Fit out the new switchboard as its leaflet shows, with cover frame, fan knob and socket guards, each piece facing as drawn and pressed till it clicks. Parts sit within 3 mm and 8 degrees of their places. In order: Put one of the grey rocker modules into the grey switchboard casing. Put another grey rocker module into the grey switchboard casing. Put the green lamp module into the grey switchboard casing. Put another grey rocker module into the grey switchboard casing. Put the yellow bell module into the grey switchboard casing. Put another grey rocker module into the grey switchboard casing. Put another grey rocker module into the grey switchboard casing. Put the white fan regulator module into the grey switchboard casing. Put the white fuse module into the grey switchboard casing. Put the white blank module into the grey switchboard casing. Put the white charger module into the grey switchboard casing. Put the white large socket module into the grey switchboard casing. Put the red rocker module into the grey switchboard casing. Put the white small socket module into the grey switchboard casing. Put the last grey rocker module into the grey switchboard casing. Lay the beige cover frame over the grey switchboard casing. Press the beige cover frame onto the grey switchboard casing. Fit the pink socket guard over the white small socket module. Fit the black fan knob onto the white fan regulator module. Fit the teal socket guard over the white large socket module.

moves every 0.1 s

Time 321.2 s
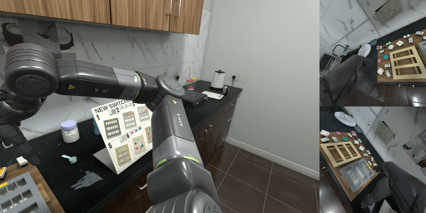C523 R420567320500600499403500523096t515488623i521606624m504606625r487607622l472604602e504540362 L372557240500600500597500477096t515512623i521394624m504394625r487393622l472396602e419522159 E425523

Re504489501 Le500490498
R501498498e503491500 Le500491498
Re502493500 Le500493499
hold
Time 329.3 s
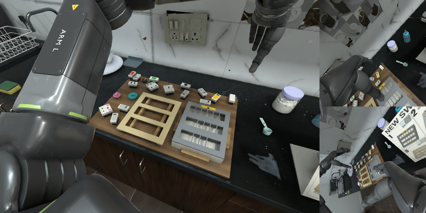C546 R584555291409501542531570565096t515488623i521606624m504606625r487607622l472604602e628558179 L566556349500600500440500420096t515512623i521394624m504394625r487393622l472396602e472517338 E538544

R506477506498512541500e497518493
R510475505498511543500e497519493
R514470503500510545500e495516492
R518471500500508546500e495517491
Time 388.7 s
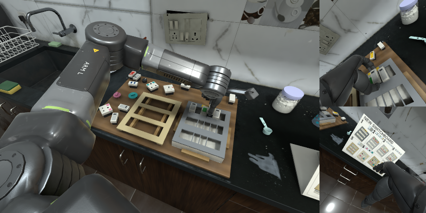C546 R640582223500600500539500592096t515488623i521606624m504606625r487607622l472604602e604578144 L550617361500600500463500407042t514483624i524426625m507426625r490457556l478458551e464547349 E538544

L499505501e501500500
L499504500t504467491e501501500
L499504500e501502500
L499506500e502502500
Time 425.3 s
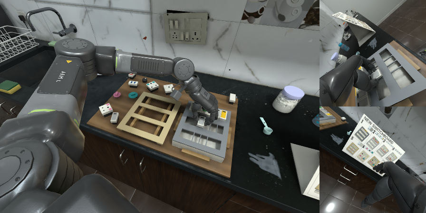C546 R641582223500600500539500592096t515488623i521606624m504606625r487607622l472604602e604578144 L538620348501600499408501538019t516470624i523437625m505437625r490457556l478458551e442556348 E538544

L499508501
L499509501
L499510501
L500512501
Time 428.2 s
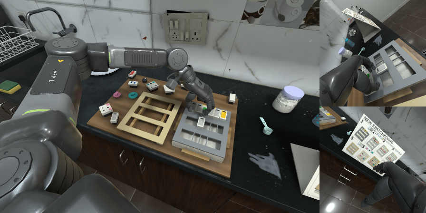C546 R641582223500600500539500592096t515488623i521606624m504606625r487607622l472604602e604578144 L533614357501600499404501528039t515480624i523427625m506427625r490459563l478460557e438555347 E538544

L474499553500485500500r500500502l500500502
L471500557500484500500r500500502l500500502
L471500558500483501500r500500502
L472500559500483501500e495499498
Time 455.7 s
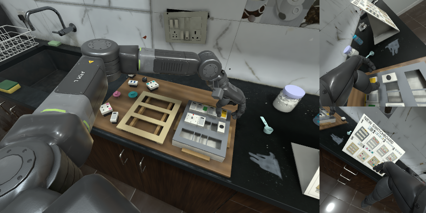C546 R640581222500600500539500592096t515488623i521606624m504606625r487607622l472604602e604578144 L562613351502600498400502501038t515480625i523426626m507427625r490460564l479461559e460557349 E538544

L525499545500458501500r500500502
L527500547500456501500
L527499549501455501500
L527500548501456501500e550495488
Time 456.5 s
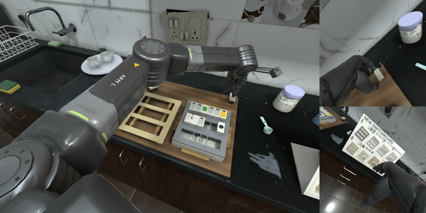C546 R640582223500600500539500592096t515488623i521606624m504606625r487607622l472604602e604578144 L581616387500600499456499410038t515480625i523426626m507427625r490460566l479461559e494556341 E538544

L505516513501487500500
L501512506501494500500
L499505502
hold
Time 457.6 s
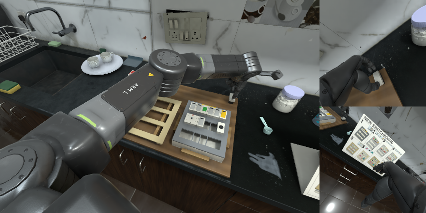C546 R640582223500600500539500592096t515488623i521606624m504606625r487607622l472604602e604578144 L583621390500600499467500406038t515480625i523426626m507427625r490460566l479461559e501560337 E538544

hold
L499499500
hold
Lt500505500i500495500m500494500
Lt500510500i500490500m500489500
Lt500510500i500490500m500490500
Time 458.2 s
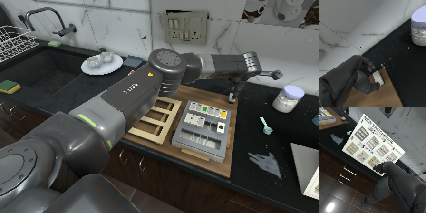C546 R640582223500600500539500592096t515488623i521606624m504606625r487607622l472604602e604578144 L583621390500600500467500406048t515484625i523422626m507422625r490460566l479461559e501560337 E538544

hold
hold
hold
L498500500
L497502500
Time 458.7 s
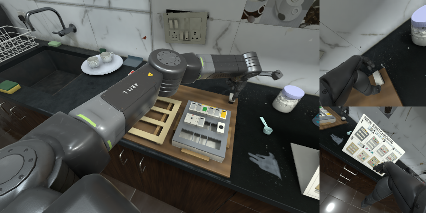C546 R640582223500600500539500592096t515488623i521606624m504606625r487607622l472604602e604578144 L583621390500600500467500406060t515490625i523416626m507416625r490460566l479461559e501560337 E538544

L497506500
L498509499
L499509499
L499507500
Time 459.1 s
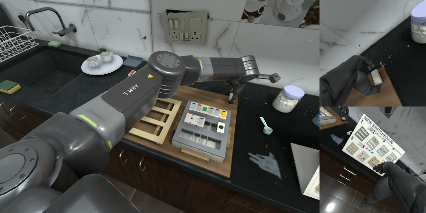C546 R640582223500600500539500592096t515488623i521606624m504606625r487607622l472604602e604578144 L582625390500600499467500406060t515490625i523416626m507416625r490460566l479461559e501562337 E538544

L499504500
hold
hold
hold
Lt500494500i500504500m500505500
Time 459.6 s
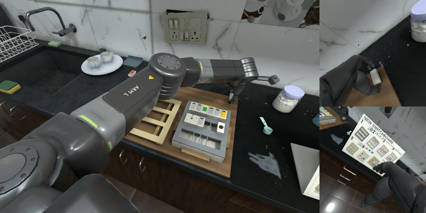C546 R640582223500600500539500592096t515488623i521606624m504606625r487607622l472604602e604578144 L582626390500600499467500406060t515490625i523416626m507416625r490460566l479461559e501562337 E538544

hold
Lm500505500
Lt500496500i500505500m500505500
Lt500496500m500505500
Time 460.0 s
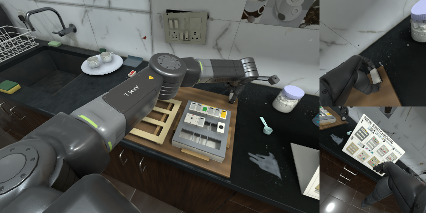C546 R640582223500600500539500592096t515488623i521606624m504606625r487607622l472604602e604578144 L582626390500600500467500406047t515484625i523422626m507423625r490460566l479461559e501562337 E538544

Lt500496500i500505500m500505500
Lt500501500i500506500m499500500
Lt500499500i500501500m500501500
Lt500490499i500504499m500505499r500500499
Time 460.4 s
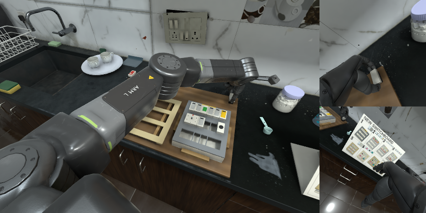C546 R640582223500600500539500592096t515488623i521606624m504606625r487607622l472604602e604578144 L582626390500600500467500406046t515485625i524424626m506424626r490460566l479461559e501562337 E538544

Lt501480496i499507498m500509497r500500497l500500498
L499500500t502474494i499511497m499512496l501500497
Lt502476495i499511498r500500497
L498496499t502476495i499513498m500512497r500500497l501499497
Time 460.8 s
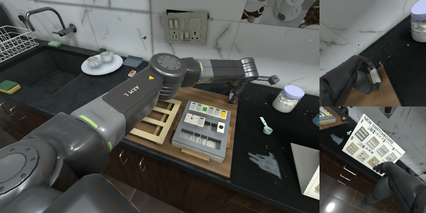C546 R640582223500600500539500592096t515488623i521606624m504606625r487607622l472604602e604578144 L582626390500600499467500406043t515482624i523425625m506425625r490460563l479461556e501562337 E538544

L497490499
L494480495m500512497r500500497l500500498
L488471488i499512498r500499497l500500498
L479465479501500500500e469470516
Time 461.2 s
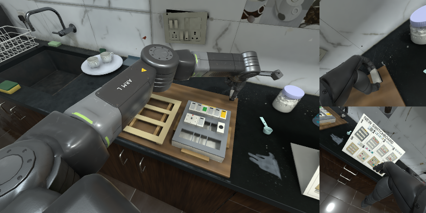C546 R640582223500600500539500592096t515488623i521606624m504606625r487607622l472604602e604578144 L579618386500600500467500406043t515483625i524425625m507425625r490460559l479460553e497558340 E538544

L470465469
L463474461500501500500r500499498l500499498
L459485456
L457494454499502501500e459488510
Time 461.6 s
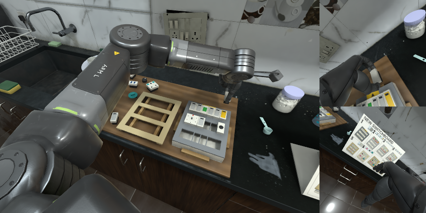C546 R640582223500600500539500592096t515488623i521606624m504606625r487607622l472604602e604578144 L565609370501600501466502406043t515483625i524425625m507425625r490459557l478459551e480548346 E538544

L457498453r500499499l500499499e463489507
L458500455499501501500e467491505
L461500458499501501500
L466503465499501501500r499499499
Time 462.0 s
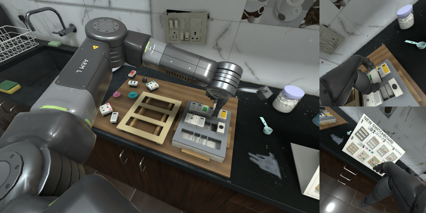C546 R640582223500600500539500592096t515488623i521606624m504606625r487607622l472604602e604578144 L550608352500600501464501407043t515483625i524425625m507425625r490458556l478458551e466545348 E538544

L474507473
L483510482
L492509491
L496506497
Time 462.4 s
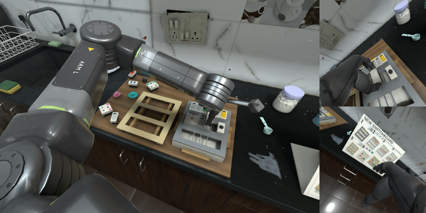C546 R640582223500600500539500592096t515488623i521606624m504606625r487607622l472604602e604578144 L544612345500600501464501407043t515483625i524425625m507425625r490457556l478458551e462546349 E538544

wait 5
L500500501
hold
L500500501500501500500
hold
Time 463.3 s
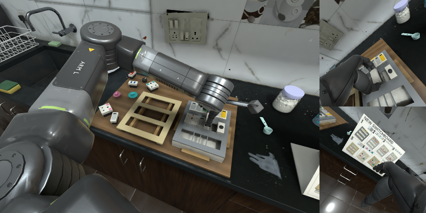C546 R640582223500600500539500592096t515488623i521606624m504606625r487607622l472604602e604578144 L544612345500600501464500407043t515483625i524425625m507425625r490457556l478458551e462547349 E538544

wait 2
L499500501t503468491i499516496m499516495
L498502501500501500500t503467490i498517496
L498503500500502500500t503466490m499517495
L498504500
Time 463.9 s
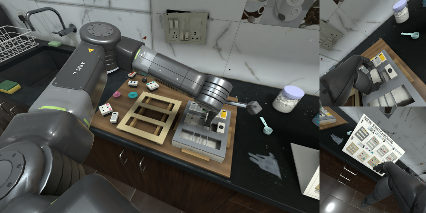C546 R640582223500600500539500592096t515488623i521606624m504606625r487607622l472604602e604578144 L543613345500600501462500407042t515482624i523425625m506425625r490457556l478458551e461547349 E538544

L499505500
L499505501
L500505501e502500500
L499505501e501499500
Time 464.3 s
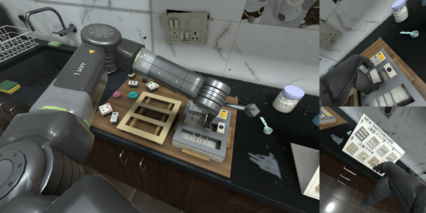C546 R640582223500600500539500592096t515488623i521606624m504606625r487607622l472604602e604578144 L543615345500600501462500408042t515482625i523425625m506426625r490457556l478458551e461548349 E538544

L499505500
L499505500
L500505500
L500505501
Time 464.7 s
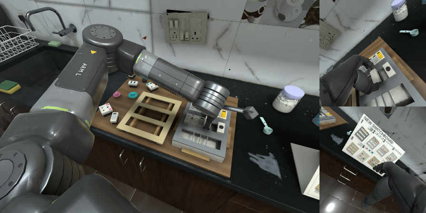C546 R640582223500600500539500592096t515488623i521606624m504606625r487607622l472604602e604578144 L544618345500600501462501408042t515482625i523425625m506426625r490457556l478458551e462549349 E538544

L499505501
L499506501
L499508501
L499509501
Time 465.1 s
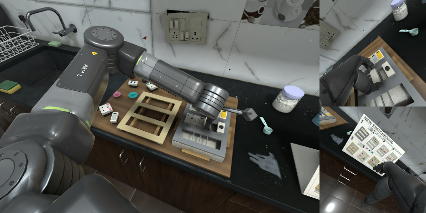C546 R640582223500600500539500592096t515488623i521606624m504606625r487607622l472604602e604578144 L544619346500600501462501408042t515482625i523425625m506426625r490457556l478458551e462550349 E538544

L499508501
L499508501
L499510501
L499512501
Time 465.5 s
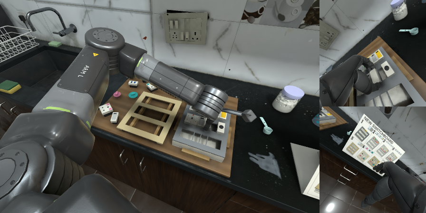C546 R640582223500600500539500592096t515488623i521606624m504606625r487607622l472604602e604578145 L544620346500600501462501408042t515482625i523426625m506426625r490457556l478458551e463551350 E538544

L498513501
L499513501
L498514501
L498516501
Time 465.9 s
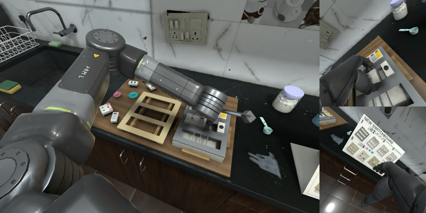C545 R640582223500600500539500592096t515488623i521606624m504606625r487607622l472604602e604578145 L544621346501600501462501408042t515483624i523426625m506426625r490457556l478458551e463552350 E538544

L500501502500500500500
L499501501
L500501501500500500500
L499501501
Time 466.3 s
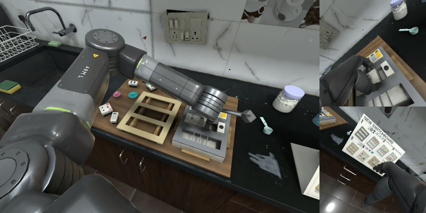C546 R640582223500600500539500592096t515488623i521606624m504606625r487607622l472604602e604578144 L544621345500600501462501408042t515483624i523426625m506426625r490457556l478458551e462552349 E538544

hold
hold
L498500501t502471492i499514497m500514496
Lt501487498i500506499m500506499
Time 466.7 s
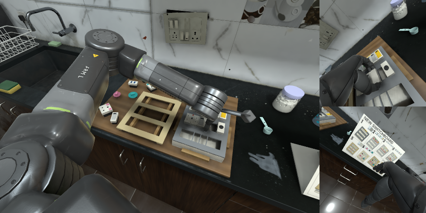C546 R640582223500600500539500592096t515488623i521606624m504606625r487607622l472604602e604578144 L544621345500600501462501408042t515483624i523425625m506426625r490457556l478458551e462552349 E538544

Lt500501500i500499500m499500500
L499499500t500501500m500499500
Lt500501500i500498500m500498500
Lt500502500i500498500m500498500
L499495501t500504500i500496500m500496500r500500501
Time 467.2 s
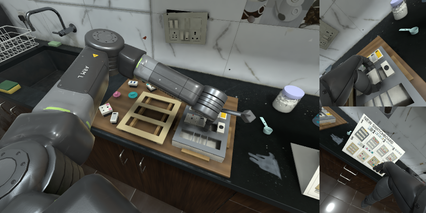C546 R640582223500600500539500592096t515488623i521606624m504606625r487607622l472604602e604578144 L543621345500600501462501408048t515485624i523423625m506423626r490457556l478458551e462552349 E538544

L499489501t500505500i500494500m500494500r500503503l500501501
L500480501t500503500i500496500m500496500r500502506l501502505
L499472500500500501500t500501500i500499500r500501504l500502504
L499467500t500499500r500500506l501501506e498480498
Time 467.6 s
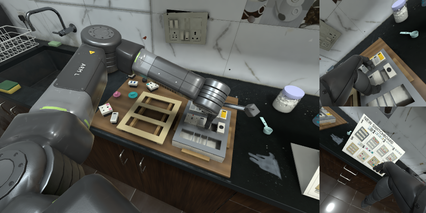C546 R640582223500600500539500592096t515488623i521606624m504606625r487607622l472604602e604578144 L544613345500600501462501408057t515489624i523418625m506418626r490460561l478460554e461548349 E538544

L499468500
L500475501r500500504l501500504
L499485501
L499493501
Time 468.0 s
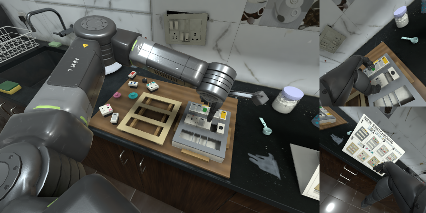C546 R641583223500600500539500592096t515488623i521606624m504606625r487607622l472604602e604578144 L544604346499600501462500408055t515488624i523418625m506418626r490460565l479461559e460543349 E538544

L499497501
hold
hold
hold
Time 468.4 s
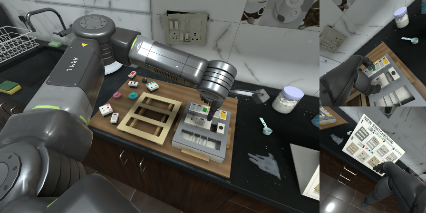C546 R641582223500600500539500592096t515488623i521606624m504606625r487607622l472604602e604578144 L544604345499600501462500408055t515488624i523418625m506418626r490460566l479461559e460543348 E538544

B498504495
B494515481
B489528464
B486537453
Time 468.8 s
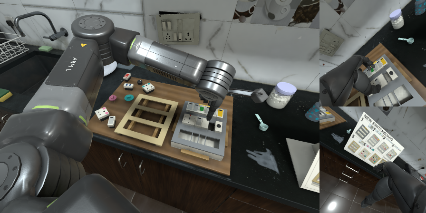C545 R639583223499600500539500592096t515488623i521606624m504606625r487607622l472604602e605578146 L542604346499600501462500408055t515488624i523418625m506418626r490460566l479461559e457543348 E538544

B486537453
B488529463
B494514483
hold
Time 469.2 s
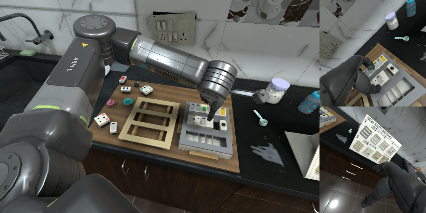C546 R642581223501600500539500592096t515488623i521606624m504606625r487607622l472604602e607578144 L545603345500600501462501408055t515488624i523418625m506418626r490460566l479461559e464543348 E538544

hold
hold
hold
hold
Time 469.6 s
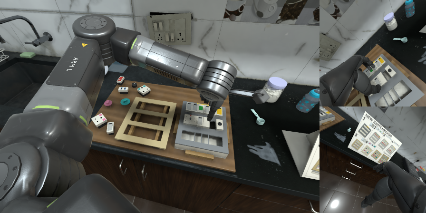C545 R640583223500600500539500592096t515488623i521606624m504606625r487607622l472604602e603578144 L543604346499600501462500408055t515488624i523418625m506418626r490460566l479461559e459543349 E538544

hold
hold
hold
hold
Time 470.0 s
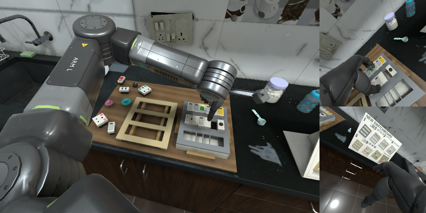C546 R641582223500600500539500592096t515488623i521606624m504606625r487607622l472604602e604578144 L544604345499600501462500408055t515488624i523418625m506418626r490460566l479461559e460543348 E538544

hold
L494500504500502500500t500502500i501497500m500498500
L487500508500504500500
L477499516500508500500
